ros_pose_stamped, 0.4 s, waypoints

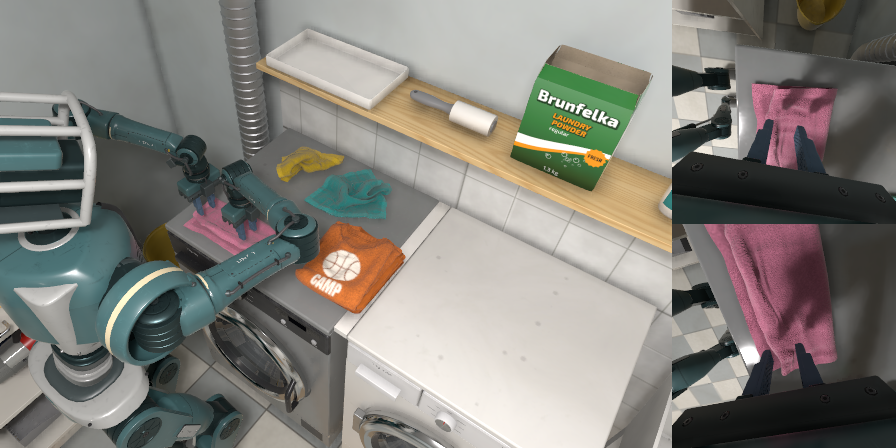R 454 -8 914, 0 0 -100, 100 0 0, 32. L 447 147 915, 0 0 -100, 100 -9 0, 30. Base. Camera -153 -757 1998, 53 39 -75, 60 -80 1
right_pose: {position: {x: 0.4541, y: -0.0082, z: 0.9143}, orientation: {x: 0.706, y: 0.708, z: 0.001, w: 0.002}}
right_gripper: {position: 0.0316}
left_pose: {position: {x: 0.4472, y: 0.1467, z: 0.9148}, orientation: {x: 0.739, y: 0.674, z: -0.003, w: 0.000}}
left_gripper: {position: 0.0300}
base: {forward: 0.0000, left: 0.0000, turn_left: 0.000}

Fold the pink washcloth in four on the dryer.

right_pose: {position: {x: 0.4533, y: -0.0259, z: 0.9117}, orientation: {x: 0.705, y: 0.709, z: 0.000, w: 0.003}}
left_pose: {position: {x: 0.4430, y: 0.1560, z: 0.9107}, orientation: {x: 0.868, y: 0.496, z: -0.001, w: 0.000}}
left_gripper: {position: 0.0217}
base: {forward: 0.0000, left: -0.0001, turn_left: 0.000}
